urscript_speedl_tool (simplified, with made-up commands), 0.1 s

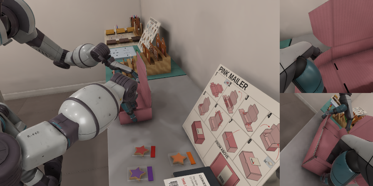R -73 540 852, 20 98 9, -6 -8 99, 5, tips 21 38 153, 26 67 150, 9 58 80. L -114 528 1113, 7 94 -34, -98 0 -18, 119, tips 21 24 145, 30 -135 151, 6 -134 152. Base. Camera 571, -4 45 89, 100 9 0

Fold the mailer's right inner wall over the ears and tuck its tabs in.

right: speedl(in_tool([-0.009, -0.004, -0.015, -0.50, -0.04, 0.10]), a=5)
right: rq_move(255)
right: set_thumb([-0.003, 0.026, -0.007])
right: set_index([0.000, -0.041, -0.019])
right: set_middle([0.000, 0.000, 0.000])
left: speedl(in_tool([0.000, 0.000, 0.000, 0.00, 0.00, 0.00]), a=5)
left: rq_move(0)
left: set_thumb([0.000, 0.000, 0.000])
left: set_index([0.000, 0.000, 0.000])
left: set_middle([0.000, 0.000, 0.000])
set_base([0.000, 0.000, 0.00])
